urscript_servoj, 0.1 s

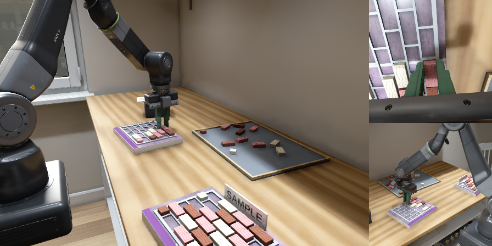R joints -30 42 90 0 47 -65, 515 182 42, 0 0 -100, 100 8 0, 17. Torso joints 394. Base. Camera 191 -702 370, 40 86 -32, 90 -43 -2
servoj([-0.5152, 0.7373, 1.5766, -0.0020, 0.8232, -1.1299])
rq_move(215)
set_torso([0.394])
set_base([0.000, 0.000, 0.0000])

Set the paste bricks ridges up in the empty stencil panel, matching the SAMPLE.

servoj([-0.5145, 0.7406, 1.5803, -0.0019, 0.8163, -1.1305])
rq_move(254)
set_base([0.000, 0.000, 0.0001])
